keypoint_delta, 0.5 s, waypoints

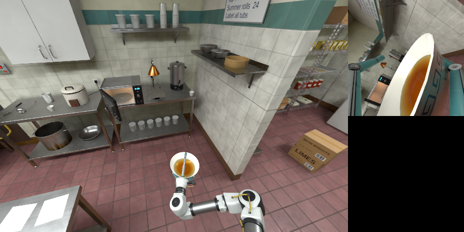R 78 825 576, 19 4 98, -1 100 -4, 140, tips 0 -76 199, 67 39 199, -65 38 199. Base. Head 0 36. Camera 984, 0 59 81, 100 0 0

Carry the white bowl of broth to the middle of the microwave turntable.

R500498500500517499500486499t500499500i494495501m504496501 B522496509
